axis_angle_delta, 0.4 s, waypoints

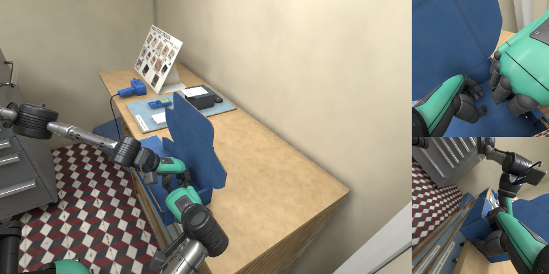R 548 -121 830, 25 27 -93, -13 96 25, 4, tips 15 39 123, 24 57 125, 4 58 124, -12 59 121, -28 60 109. L 581 -41 818, 10 -14 -98, -99 -4 -9, 19, tips 14 -32 123, 21 -66 125, 4 -65 125, -13 -66 122, -28 -68 109. Base. Camera 394 -429 1366, 45 65 -61, 85 -52 7

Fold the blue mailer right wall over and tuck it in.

right position: 0.2 0.0 -0.1; rotation: 0.92 0.17 -0.36 0.5; gripper: 0.0; thumb: 0.3 2.8 -1.5; index: -0.4 -1.9 -0.9; middle: 0.1 -0.8 -0.4; ring: 0.0 -0.3 -0.1; little: 0.1 -0.4 -0.1
left position: 0.0 0.1 -1.4; rotation: -0.09 0.56 0.82 0.2; gripper: 2.7; thumb: 0.3 0.9 0.2; index: 0.0 0.0 0.0; middle: 0.0 0.0 0.0; ring: 0.0 0.0 0.0; little: 0.0 0.0 0.0
base: 0.0 0.0 0.0
